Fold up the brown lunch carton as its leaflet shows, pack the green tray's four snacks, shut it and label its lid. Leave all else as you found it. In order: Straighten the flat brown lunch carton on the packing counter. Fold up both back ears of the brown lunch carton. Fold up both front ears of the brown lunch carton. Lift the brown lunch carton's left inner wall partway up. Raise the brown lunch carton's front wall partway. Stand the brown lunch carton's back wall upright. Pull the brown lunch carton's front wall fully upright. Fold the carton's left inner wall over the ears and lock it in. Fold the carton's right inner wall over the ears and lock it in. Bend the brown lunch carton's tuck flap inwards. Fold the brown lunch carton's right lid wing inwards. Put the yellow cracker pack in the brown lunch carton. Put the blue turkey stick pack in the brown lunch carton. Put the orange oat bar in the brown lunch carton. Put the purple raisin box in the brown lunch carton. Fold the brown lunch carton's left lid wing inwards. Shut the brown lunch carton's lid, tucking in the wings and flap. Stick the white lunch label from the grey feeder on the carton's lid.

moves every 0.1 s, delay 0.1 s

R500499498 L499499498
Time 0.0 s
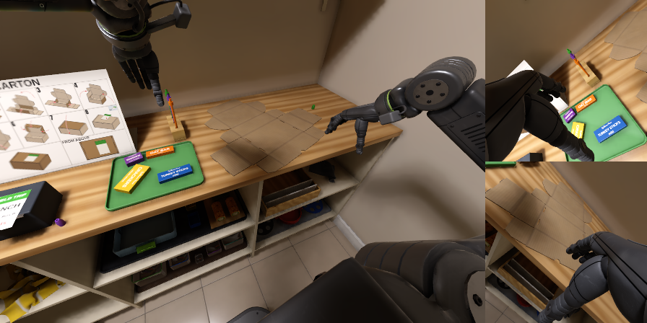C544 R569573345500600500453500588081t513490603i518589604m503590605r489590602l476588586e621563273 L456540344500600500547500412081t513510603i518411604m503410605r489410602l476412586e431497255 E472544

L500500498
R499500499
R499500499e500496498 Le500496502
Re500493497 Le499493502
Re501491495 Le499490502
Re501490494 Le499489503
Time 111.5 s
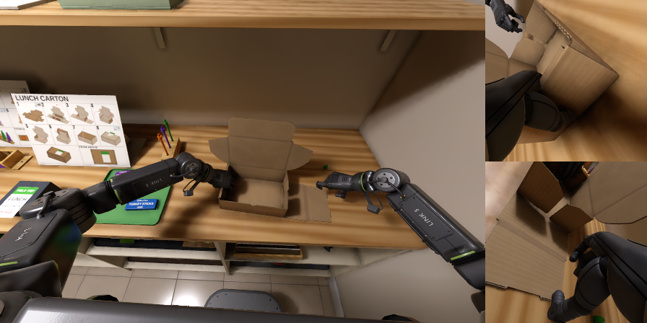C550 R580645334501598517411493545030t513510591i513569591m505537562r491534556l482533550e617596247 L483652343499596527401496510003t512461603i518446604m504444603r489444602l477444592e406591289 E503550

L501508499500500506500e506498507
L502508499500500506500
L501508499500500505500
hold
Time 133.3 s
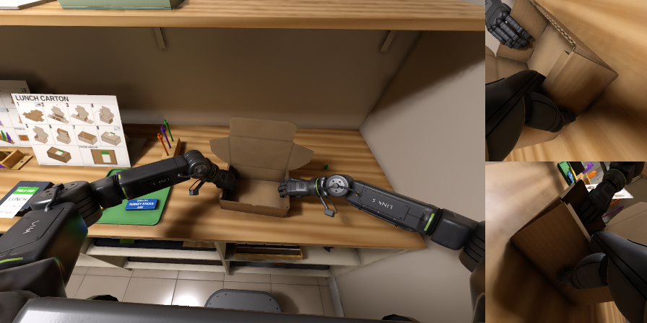C550 R545651334488595528403484515004t513540604i518556604m503557604r489559602l477562591e616584268 L484652343487595529402484510003t512462603i517447603m504446603r489446601l477445591e410590292 E503550

R499499500499500497500i499488496m500496498r500496499
R498499500499500497500e499496506
R497500500500500497500e499495506
R497500500500500498500
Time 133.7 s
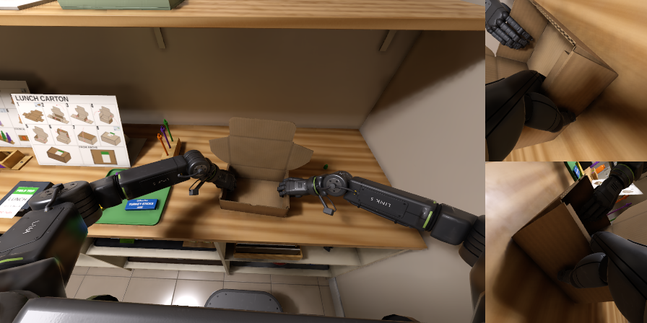C550 R545651334495596527402491515004t513542603i517558604m503559604r489559602l477561591e615582270 L484652343487595529402483510003t512462603i517447603m504446603r489446601l477445591e409589292 E503550

Ri500485495m501493498r501494499l500497500
hold
hold
R500502499501500508500t505534475i499487496m500494498l500499500
R502505499502500513500t503528482i500491498m500497499r500496499
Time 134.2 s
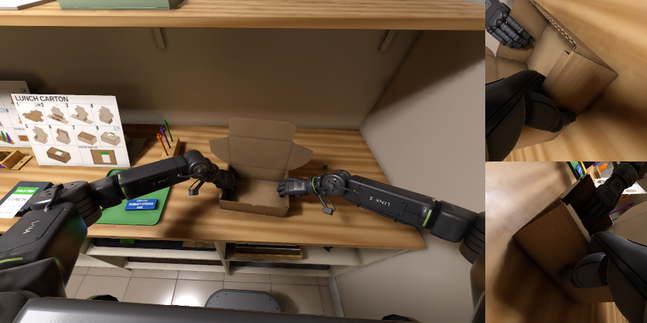C550 R544651334496596527401491515004t513542603i518558604m504559604r490559602l477561592e615582270 L484652343487595529402483510003t512462603i517447603m504446603r489446601l477445591e409589292 E503550

R503507499502501513500t502521488i500496499m500499500r500497499
R504509499501501509500t502518490i500499500m500501500r500499500
R504512499t503519491i499498500m500501500l500498500
R504514499t503517492i499499500 L499508499499500502500
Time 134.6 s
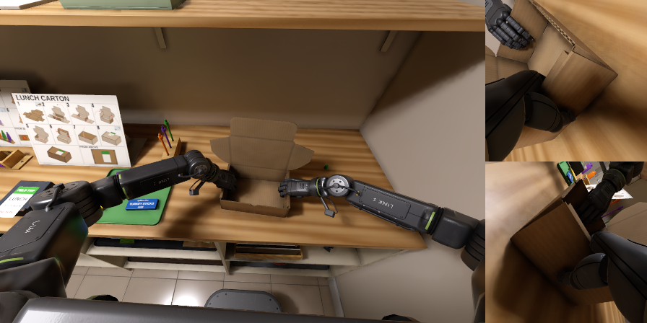C550 R545652335487595529403482516007t512539604i518558604m504559604r489559602l477563591e616584268 L485652343487595529402484510003t512461603i517446603m504445603r489445601l477445591e411590293 E503550

R504516499500499505500t502515493i500499500
R504518499t502514494m500501500
R505518499i500499500l501497501
R502501502500500500500t503514495i500499500 L502501502500500500500
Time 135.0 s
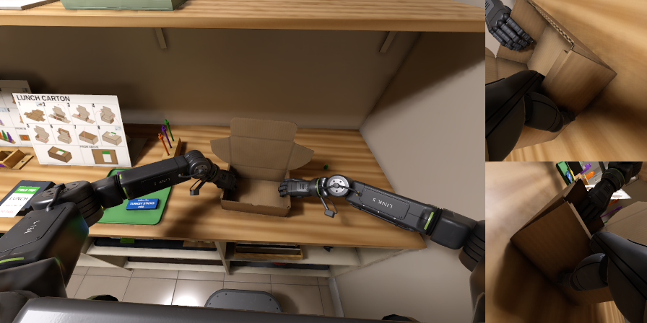C550 R545652335486595529403480515009t511538604i518559604m504559604r489559602l476565591e616585269 L485652343487595529402484510003t512461603i517445603m504445603r489445601l477445591e411590294 E503550

Rl501497501
Rl501497500
Rt502513494l500499500
hold
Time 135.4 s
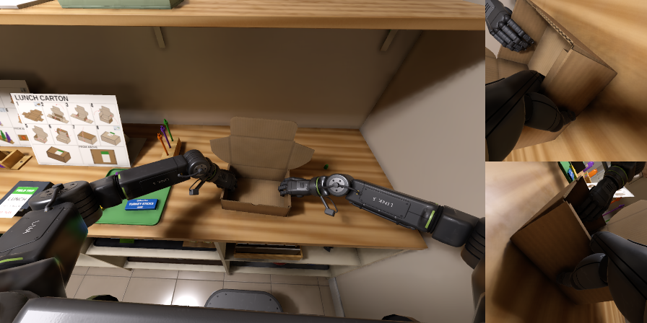C550 R545651335488595529403483515008t512538604i517558604m504560604r489559602l477565591e616583268 L485651342488595529402484510004t513461603i518445603m504445603r489445601l477445591e409589292 E503550

Rt501511496i500501500r500499500 Lt505468479i499515495m500506498r501504499l500499500
Rt501504499i500501500l500499500 L500499499t501487494i500506498m500503499r500502500
R500501498t501500500r500501500l501500500 L500497499t500501500i501500500m500499500r500499500
R500500498t500499500m500502500r500502500l500501500 L500494499t500501500i501499500l500499500
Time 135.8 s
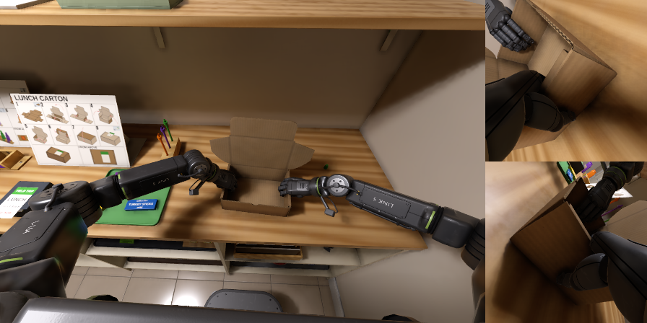C550 R545652335487595529403482515010t512537605i518559604m504560604r489559602l477565591e616583268 L485651342488595529402484510005t513462603i517445603m504444603r489445602l477444591e409589292 E503550

Rt500499500i500501500m500503500r500503500l500502500 L499493499t500501499i500498500m500498500r500498500l500498500
R498500498500500501500t500498500i500503500m500503500r500503500l500503500 L500495499499500495500t500501499i500498500m500498500r500497500l500497500
R496500499500500500500t500494499i500506500m500505500r500505500l500505500 L502497499498500489500t500506500i500495501m500495501r500495500l500495500
R494501499499499499500t501481499i500514501m500511501r500509500l500511499 L503500500498501485500t500521501i500486501m500488501r500489500l500490500
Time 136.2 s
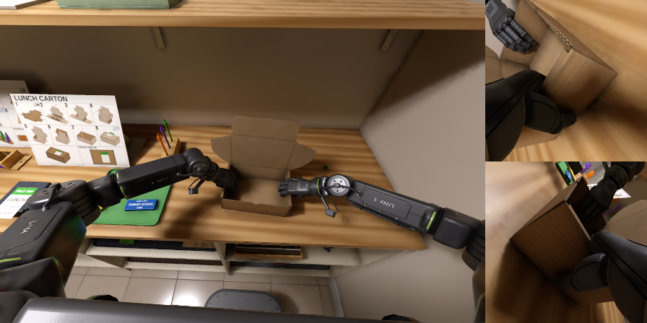C550 R545651334486595529403481516015t512535605i518561604m504563604r489562602l477568591e615584267 L485649342490595528401487510010t513465603i518442604m504442603r489442602l477442591e408589291 E503550

R493501499t501469498i500521500m500516501r500514500l500513498 L503501500498501483500t500531500i500482501m500483501r500486500l500485500
R494501500499499498500t501471499i500520500m500519501r500517500l500512496 L503502500498501483500t500530500i500481501m500480501r500484501l500485500
R494502500t500477500m500517500r500515499l500510495 L503502500498500483500t500522500i500482500m500481501r500482500l500486498
R495504500t500488501i500506500r500510499 L502504500499500488500i500489500m500488500r500489500l500493498
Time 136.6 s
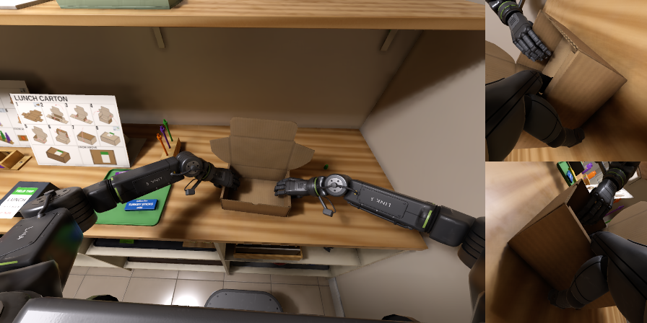C550 R543652334487595527403483515064t513506604i518584605m504581606r489579603l477582589e614584269 L487650342510596525401507512060t513495604i518422605m504422605r489426603l477425591e406592287 E503550

R497506499500500499500t500495501i500502500m500504500r500504500l500502499 L501506500i500496500m500496500r500495499l500495498
R498507499t500499500i500499500m500499500r500499500l500498502 L501506500500500498500t500501500i500502500m500502500r500501500
R499507499i500497501m500497500r500497500 L502506499i500504500m500504500
Ri500497500m500496500r500496500 Li500504500m500504500
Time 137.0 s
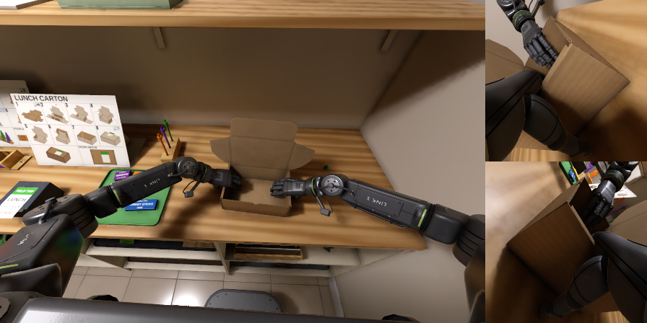C550 R542653335488596527402484515075t513498605i518585606m504587605r489584602l477586587e614584270 L488652343518595525402516511074t513502604i518416606m503416605r489418602l477419589e407594286 E503550

Ri500500499m500495500l500498501 Li500503500
Ri500500499m500495500l500498501
Ri500502499
hold
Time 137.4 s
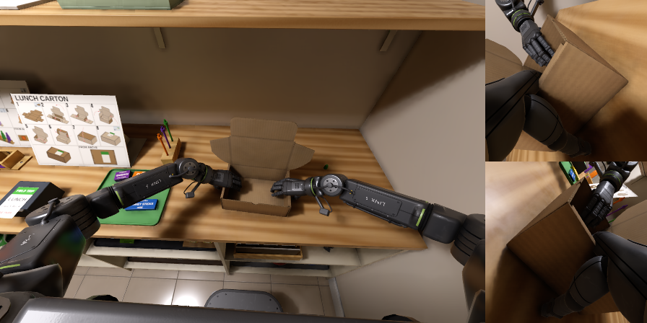C550 R542653335488596526402484515070t513498604i517580607m504581605r489581602l477582589e613585271 L488652343518595525402515511070t513502604i518419605m504419605r489419602l477418589e408595286 E503550

Ri500503498
Ri500503498
Ri500503498 L499501499
Ri500503498
Ri501504498
Ri501504498
hold
Ri500503498
Ri500503498
R500507499i500503498
R499510499i500504498 L499500500
R499512499i500504498
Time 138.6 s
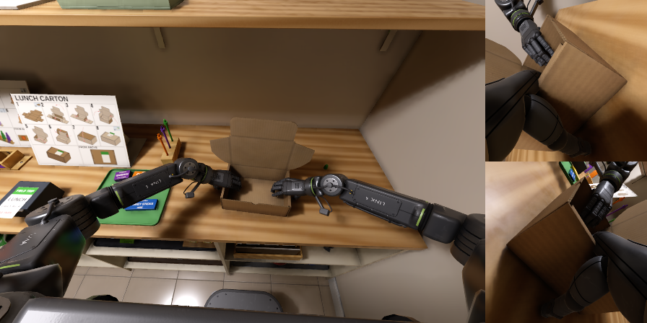C550 R542653335488596526402484515070t513498604i518579607m504581605r489581602l477581589e613585271 L488652343518595525402515511070t513502604i518419605m504419605r489419602l477418589e407595286 E503550

R499513499i500504498
R500514499 L500500500
R500514499
R501514499
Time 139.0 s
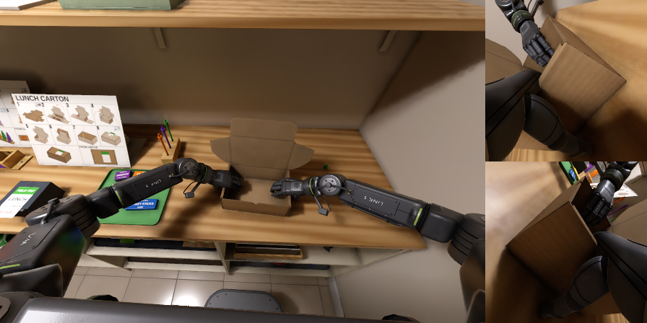C550 R541654336488596526402484515070t513498604i517579607m504581605r489581602l477581589e613585272 L488652343517595525402515511070t513502604i518419605m504419605r489419602l477418589e408595287 E503550

R501514499
R501513499 L501501501
R502511499 L501503501
R503509499 L502504501
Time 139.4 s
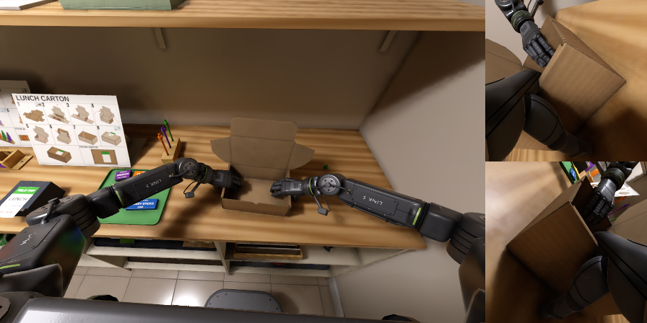C550 R541654336489596526402485515070t512497604i517579607m504581605r489581602l477581589e613585273 L488653343517595525402515511070t513502604i518419605m504419605r489419602l477418589e408595287 E503550

R503507499t501501500 L502505500
R503506499 L501506500
L501507500
Ri500503498
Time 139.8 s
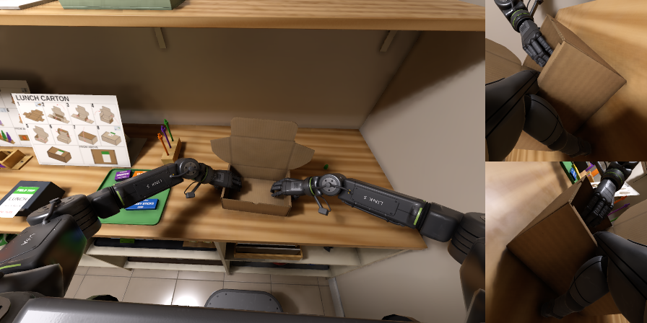C550 R542654336489596526402485515069t513498604i517579607m504581605r489581602l477581589e613585272 L488653343518595524402515511070t513502604i518419605m504419605r489419602l477418589e408595287 E503550

Ri500503498
Ri500503498 L500505500
Ri500504498 L500503500
R502506499 L500502500
R502505499 L500500500
R503504499 L500500500
L500500500
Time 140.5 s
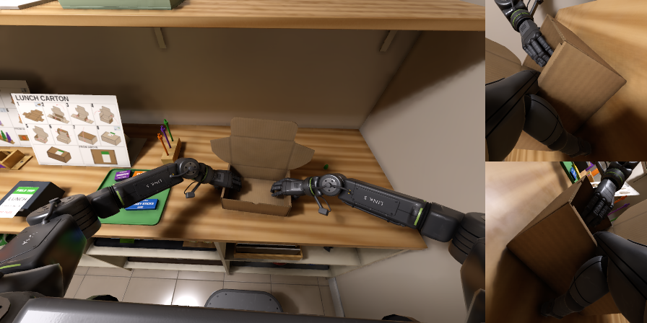C550 R542654335490596526402485515069t513499604i517579607m504581605r489581602l477581589e613584272 L488653343517595524402515511070t513502604i518419605m504419605r489419602l477418589e408595287 E503550

Ri501503498
Ri501503498
Ri501503498
Ri500504498
Ri500504498 L501502500
Ri500504498 L502503499
L504505499
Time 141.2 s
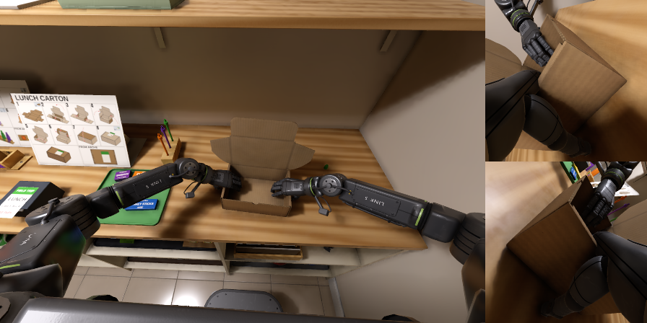C550 R542654335490596526402485515069t513499604i518579607m504581605r489581602l477581589e614584271 L488653343517595525402515511070t513502604i518419605m504419605r489419602l477418589e408595286 E503550

L504507499
Ri500503498 L503508499
Ri500503498 L502508499
R502504499i500503498 L502508499
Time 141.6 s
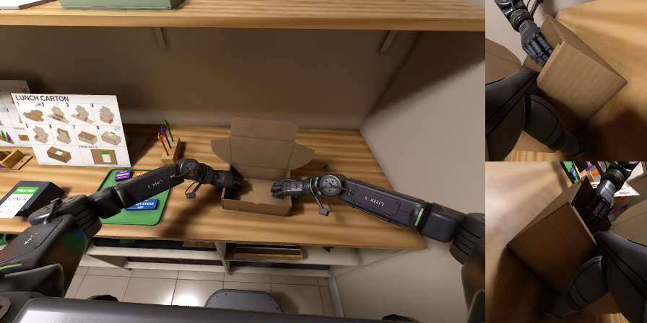C550 R542654336490596526402485515069t513499604i517579607m504581605r489581602l477581589e613585272 L489653343518595524402516511070t513502604i518419605m504419605r489419602l477418589e409595287 E503550

Ri500504498
Ri500504498 L501507500
Ri500504498 L500503500
Ri500504498 L499501500
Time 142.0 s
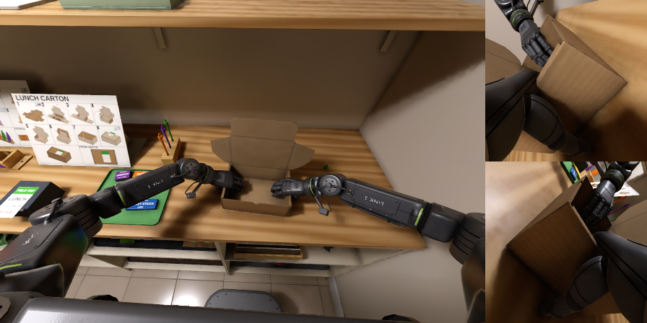C550 R542654335490596526402485515069t513499604i517579607m504581605r489581602l477581589e613585272 L489653343518595524402516511070t513502604i518419605m504419605r489419602l477418589e409595287 E503550

L498500500
L498499501
Ri501503498
Ri501503498
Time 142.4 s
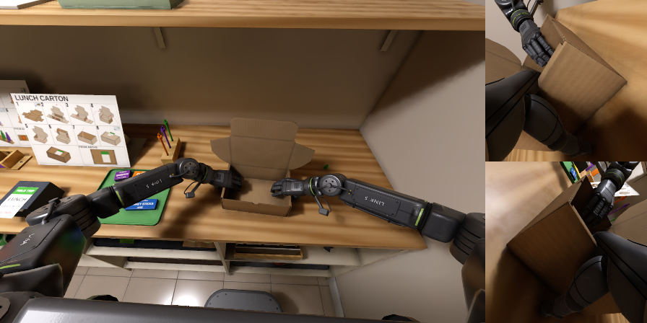C550 R542654335490596526402485515069t513499604i517579607m504581605r489581602l477581589e613584271 L488652343517595524402515511070t513502604i518419605m504419605r489419602l477418589e408595286 E503550

Ri500503498
Ri500504498
Ri500504498
Ri500504498 L501502499
L503505499
L504507498
L504509498
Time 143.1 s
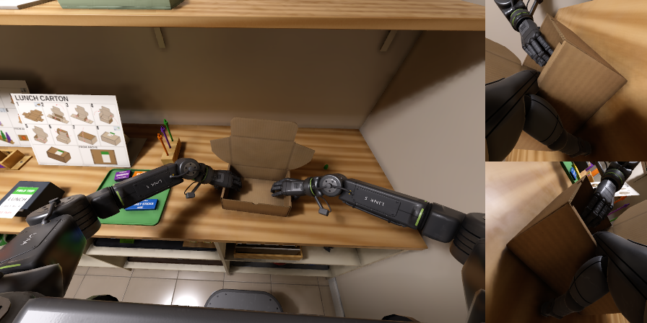C550 R542654335490596526402485515069t513499604i517580607m504581605r489581602l477581589e614584271 L488653343518595525402515511070t513502604i518419605m504419605r489419602l477418589e408595287 E503550

L503510499
L502511499
L502511499
hold
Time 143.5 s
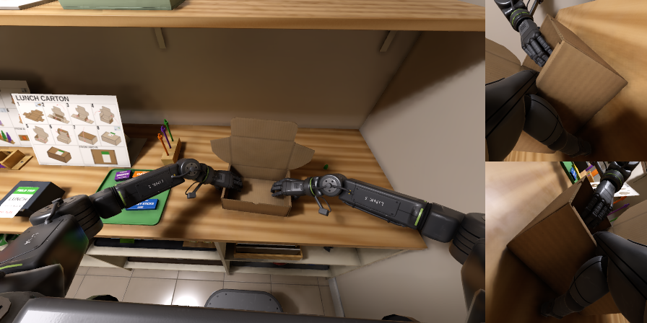C550 R542654336489596526402485515069t513499604i517580607m504581605r489581602l477581589e613585272 L489654343518595524402516511070t513502604i518419605m504419605r489419602l477418589e409596287 E503550

L501508500
L499503500
L498500500
L497498500
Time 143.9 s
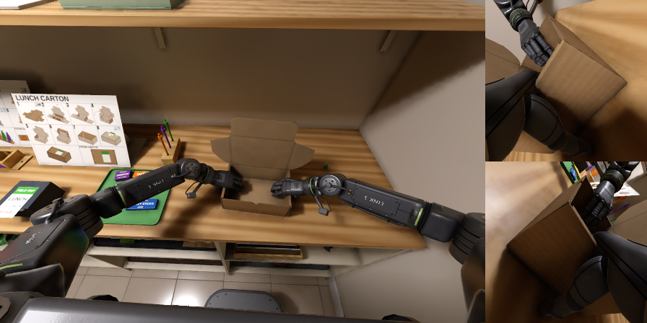C550 R542654335489596526402485515069t513499604i517580607m504581605r489581602l477581589e613585272 L489653343517596524402515511070t513502604i518419605m504419605r489419602l477418589e409595287 E503550

L497498500
L498498500
L499499500
hold
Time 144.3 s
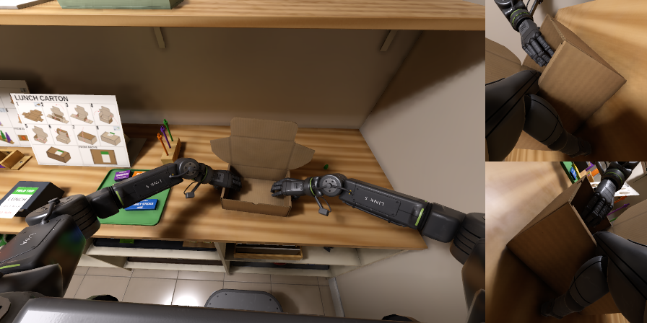C550 R542654335490596526402485515069t513499604i517580607m504581605r489581602l477581589e614584271 L488653343517595525402515511070t513502604i518419605m504419605r489419602l477418589e408595286 E503550

hold
Re500498501
Re500489508
Re500480514
Re499476517
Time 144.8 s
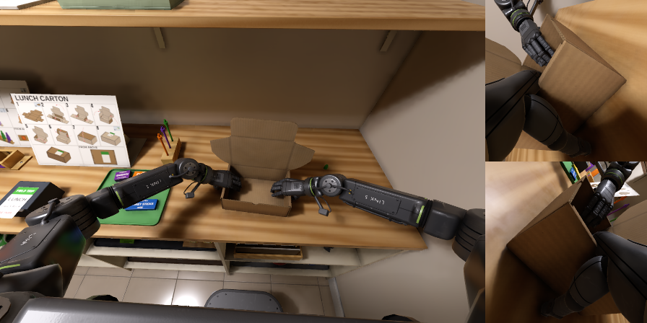C550 R542654335489596526402485515069t513499604i517580607m504581605r489581602l477581589e614580274 L488653343517595525402515511070t513502604i518419605m504419605r489419602l477418589e408595286 E503550

Re497477517
Re496481515
Re495484513
Re495488511
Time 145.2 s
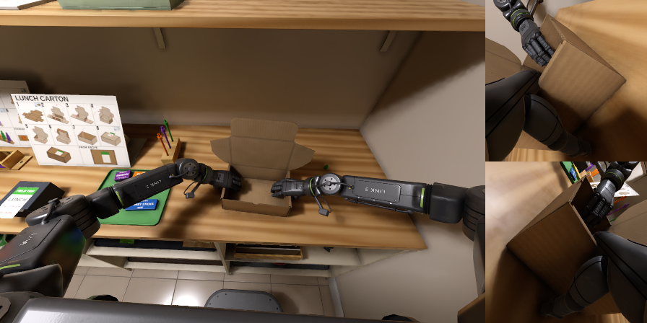C550 R542654335489596526402485515069t513499604i517580607m504581605r489581602l477581589e612571281 L488653343517595525402515511070t513502604i518419605m504419605r489419602l477418589e408595286 E503550

Re495491509
Re496495506
Re496498505
Re497498504
